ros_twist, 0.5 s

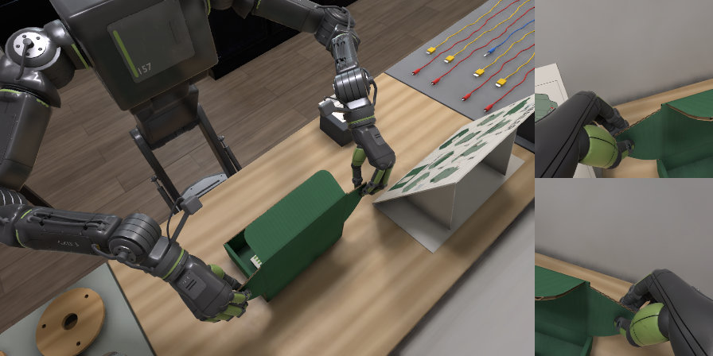R 597 -148 181, 9 43 -90, 100 -2 9, 0, tips 15 42 123, 20 55 125, 4 56 125, -12 52 121, -27 54 109. L 580 188 183, 15 -42 -89, -99 -13 -11, 0, tips 15 -40 124, 21 -53 125, 4 -53 126, -13 -48 122, -27 -50 109. Base. Camera 819 -171 807, -52 28 -81, 60 80 -10

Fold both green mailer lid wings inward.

right_twist: {linear: {x: -0.031, y: 0.007, z: -0.001}, angular: {x: 0.00, y: 0.05, z: -0.48}}
right_gripper: {position: 0.000}
right_thumb: {thumb_x: 0.000, thumb_y: 0.000, thumb_z: 0.000}
right_index: {index_x: 0.000, index_y: 0.000, index_z: 0.000}
right_middle: {middle_x: 0.000, middle_y: 0.000, middle_z: 0.000}
right_ring: {ring_x: 0.000, ring_y: 0.000, ring_z: 0.000}
right_little: {little_x: 0.000, little_y: 0.000, little_z: 0.000}
left_twist: {linear: {x: -0.029, y: -0.007, z: 0.000}, angular: {x: -0.01, y: 0.05, z: 0.49}}
left_gripper: {position: 0.000}
left_thumb: {thumb_x: 0.000, thumb_y: 0.000, thumb_z: 0.000}
left_index: {index_x: 0.000, index_y: 0.000, index_z: 0.000}
left_middle: {middle_x: 0.000, middle_y: 0.000, middle_z: 0.000}
left_ring: {ring_x: 0.000, ring_y: 0.000, ring_z: 0.000}
left_little: {little_x: 0.000, little_y: 0.000, little_z: 0.000}
cmd_vel: {linear: {x: 0.000, y: 0.000}, angular: {z: 0.000}}
